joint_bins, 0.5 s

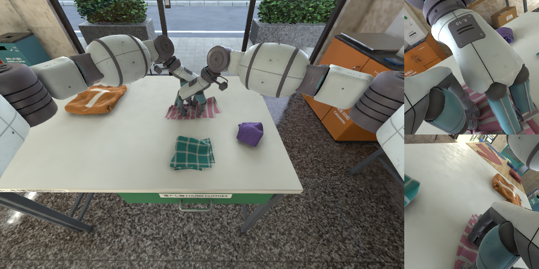R joints 116 29 -87 86 103 -57 -42, 786 47 823, 7 -1 -100, -2 100 -1, 44, tips 22 26 153, 30 90 154, 6 90 154. L joints 117 28 -89 66 119 -67 -58, 857 46 822, -8 0 -100, -1 100 0, 0, tips 21 -49 154, 30 -64 155, 6 -61 153. Torso joints 324. Base. Head 0 48. Camera 245 0 1272, 67 0 -74, 0 -100 0

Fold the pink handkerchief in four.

129 128 129 129 129 126 128 94 128 128 128 128 128 128 128 128 128 130 120 130 112 136 108 130 0 128 128 128 128 128 128 128 128 128 128 128 128 128 128 128
